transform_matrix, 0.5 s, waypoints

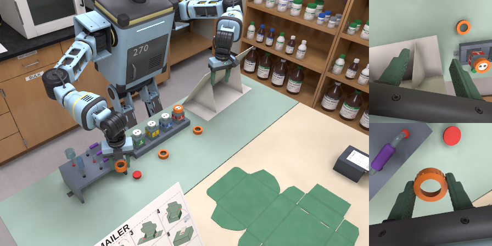R 510 -493 136, 1 0 -100, 52 85 0, 46. L 502 90 260, 0 0 -100, -36 -93 0, 62. Base. Camera 1244 -887 1044, -53 54 -65, 70 71 2
right matrix: -0.852 0.523 0.005 0.510 0.523 0.852 -0.004 -0.493 -0.006 0.000 -1.000 0.136; gripper: 0.046
left matrix: 0.934 -0.357 -0.001 0.502 -0.357 -0.934 -0.001 0.090 -0.001 0.002 -1.000 0.260; gripper: 0.062
base: 0.000 0.000 0.000

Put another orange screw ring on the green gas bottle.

right matrix: -1.000 -0.025 0.000 0.435 -0.025 1.000 -0.002 -0.385 0.001 -0.002 -1.000 0.172; gripper: 0.036
left matrix: 0.930 -0.369 0.001 0.502 -0.369 -0.930 -0.004 0.089 0.002 0.003 -1.000 0.261
